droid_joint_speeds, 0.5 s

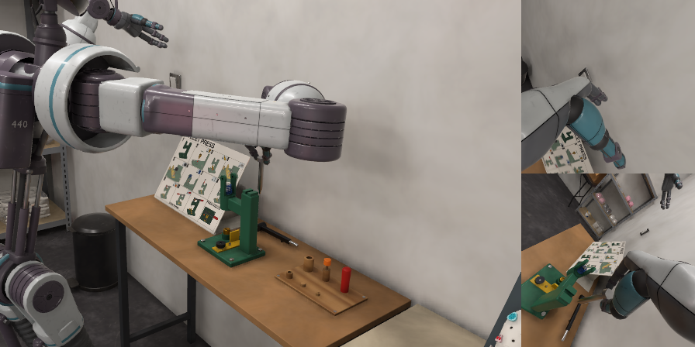R joints 100 76 -95 123 91 -41 -38, 586 -261 331, 37 -4 -93, 24 97 5, 11, tips 21 37 153, 23 80 154, 9 56 78. L joints 61 43 -4 106 61 -85 104, 756 336 644, 48 -84 -27, -71 -55 44, 119, tips 21 14 152, 30 -130 154, 6 -130 154. Torso joints 549. Base. Camera -735 -1159 837, 78 53 -33, 57 -82 5

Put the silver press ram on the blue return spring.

[0.08, -0.31, 0.08, 0.10, -0.10, -0.12, 0.32, 1.00, 0.000, 0.000, 0.000, 0.000, 0.000, 0.000, 0.000, 0.000, 0.000, -0.02, 0.00, 0.00, 0.00, 0.00, 0.01, 0.00, 0.00, 0.000, 0.000, 0.000, 0.000, 0.000, 0.000, 0.000, 0.000, 0.000, 0.004, 0.000, 0.000, 0.000]
